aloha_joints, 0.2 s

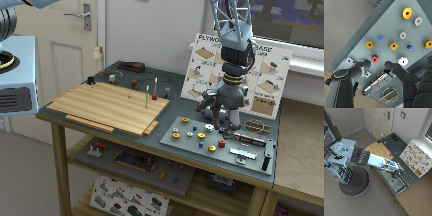R joints 26 56 34 99 -47 40 -57, 743 -19 67, 0 0 -100, -2 100 0, 36, tips 0 -31 176, 30 124 157, 0 28 178, -30 124 157. Torso joints 600. Base. Camera 206 -774 615, 33 81 -48, 94 -33 8
[0.459, 0.983, 0.600, 1.731, -0.819, 0.695, -0.998, 0.24, 0.000, -0.031, 0.176, 0.030, 0.124, 0.157, 0.000, 0.028, 0.178, -0.030, 0.124, 0.157, 0.600, 0.000, 0.000, 0.000]

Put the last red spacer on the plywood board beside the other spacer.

[0.465, 0.989, 0.591, 1.720, -0.822, 0.692, -1.006, 0.23, 0.000, -0.032, 0.176, 0.030, 0.125, 0.157, 0.000, 0.029, 0.178, -0.030, 0.124, 0.158, 0.600, 0.000, 0.000, -0.001]
